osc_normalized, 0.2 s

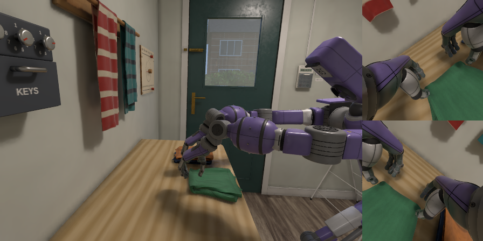R 744 -69 81, -4 5 -100, 99 12 -4, 37, tips 15 21 125, 21 73 125, 4 73 125, -12 73 122. L 744 61 81, -5 -10 -99, -99 15 4, 37, tips 15 -21 124, 21 -73 125, 4 -72 125, -13 -73 122. Base. Camera 757 766 449, 6 -98 -21, -100 -6 2

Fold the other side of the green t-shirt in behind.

[-0.076, 0.000, 0.087, 0.000, -0.011, -0.001, 0.17, 0.000, 0.000, 0.000, 0.000, 0.000, 0.000, 0.000, 0.000, 0.000, 0.000, 0.000, 0.000, -0.077, 0.000, 0.086, 0.002, -0.018, 0.001, 0.17, 0.000, 0.000, 0.000, 0.000, 0.000, 0.000, 0.000, 0.000, 0.000, 0.000, 0.000, 0.000, 0.000, 0.000, 0.000]
